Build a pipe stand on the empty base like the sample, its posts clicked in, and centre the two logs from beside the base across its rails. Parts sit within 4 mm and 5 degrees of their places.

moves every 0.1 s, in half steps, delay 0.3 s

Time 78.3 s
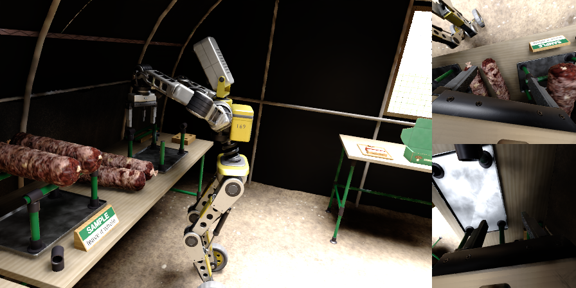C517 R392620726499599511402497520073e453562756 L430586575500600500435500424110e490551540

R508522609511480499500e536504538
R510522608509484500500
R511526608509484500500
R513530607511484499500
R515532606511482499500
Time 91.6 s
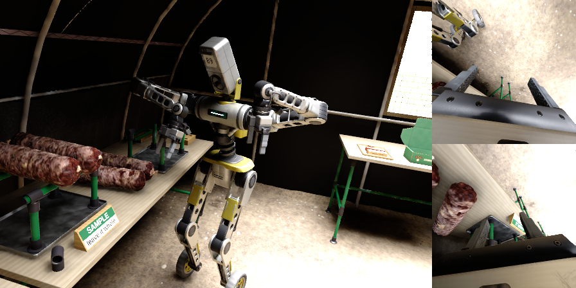C517 R454623585474591468578500437066e411557643 L549586534500600500531500405110e610552567

B500500546
R498500501 B500500539
B500500532
L497500499 B500500524
B500500517
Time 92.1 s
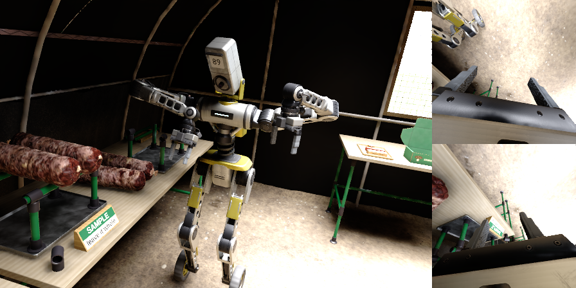C517 R472623571481591464589500455066e417557619 L576586542500600500550500414110e628552587

R498500501 B500500509
B501500503
B506500500
B513500499
B521500500
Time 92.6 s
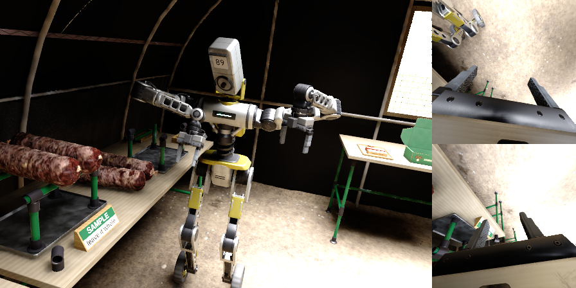C517 R480623567485591462593500463066e421557610 L586586546500600500558500418110e634551596

B528500500
L499500498 B535500500
B541500500
B547500501
B552500501
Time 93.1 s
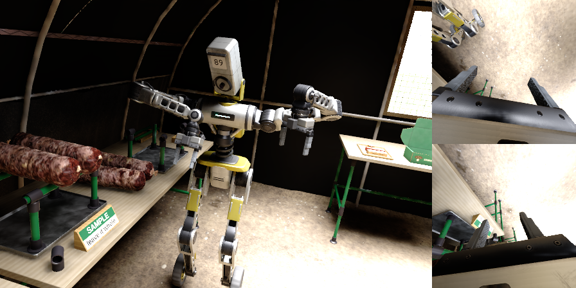C517 R477622559485591462593500463066e419557602 L583586538500600500557500418110e632551587

B556500500
B560500500
B564500500
B567500501
B569500501
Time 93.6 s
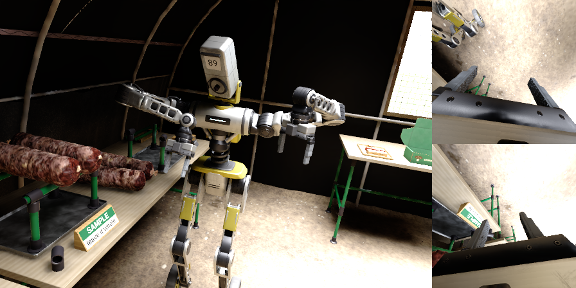C517 R470623533485591462593500463066e412557576 L577586512500600500558500418110e625551562

B570500500
B570500500
B570500500
B569500501
B567500501
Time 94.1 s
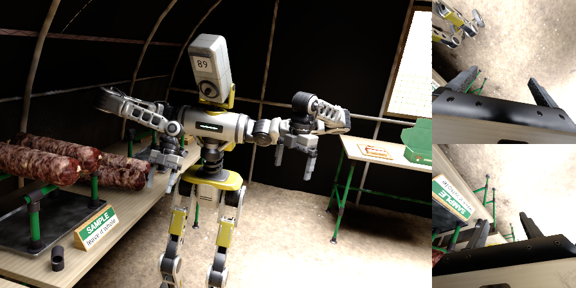C517 R461623496485591462593500463066e402557540 L567586476500600500558500418110e615551526

R500500500 B564500500
B561500500
B557500500
B552500500
B547500500
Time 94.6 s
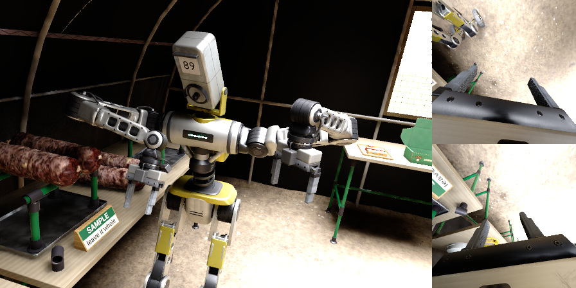C517 R451623460485591462593500463066e393557503 L558586439500600500558500418110e606551489

B541500501
B535500501
B529500500
B522500500
B514500500
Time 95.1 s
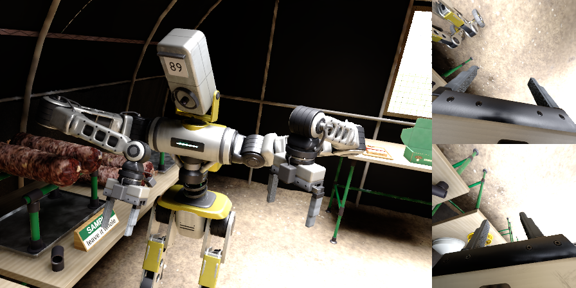C517 R444623432485591462593500463066e386557476 L550586412500600500558500418110e599551462

B507500500
hold
hold
hold
hold
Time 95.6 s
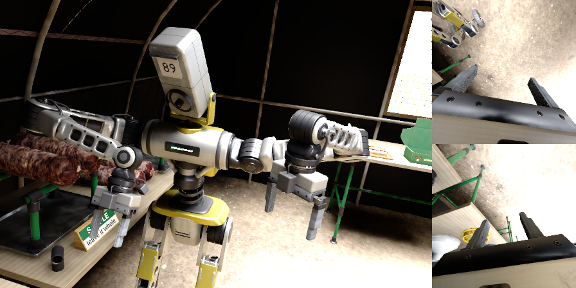C517 R441623422485591462593500463066e383557465 L548586402500600500558500418110e596551452

R501502502500502500500
R503516516499514503500
R505534533501528506500
R510550548501540511500
R510558557499550512500
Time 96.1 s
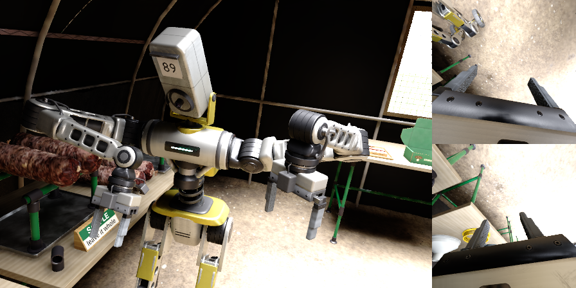C517 R442623422485591462593500463066e383557465 L548586402500600500558500418110e596551452

R506560559499556512500
R503558558502558513500
R502552555500558513500
R499548554500558513500
R495544549500560513500e537536480
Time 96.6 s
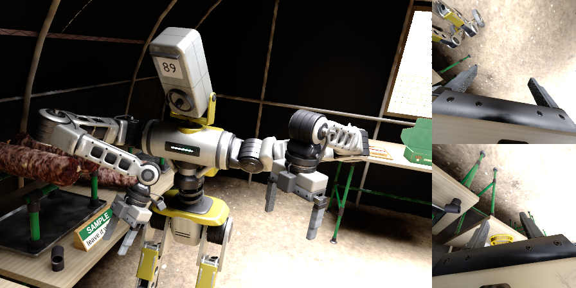C517 R443636436463589472571508430066e396562454 L548586402500600500558500418110e596551452

R493542545500560513500e537514485
R489542543499558512500e524518491
R483540539499558512500e501532497
R471538536501558511500e482536504
R457534530500558513500
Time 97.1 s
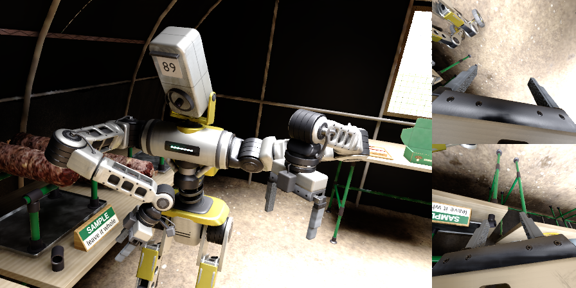C517 R442649450443582500521514403066e409572447 L548586402500600500558500418110e596551452

R443524516500558513500
R432510501500558513500
R420494485500556513500
R410484474500556513500
R408480469499558512500
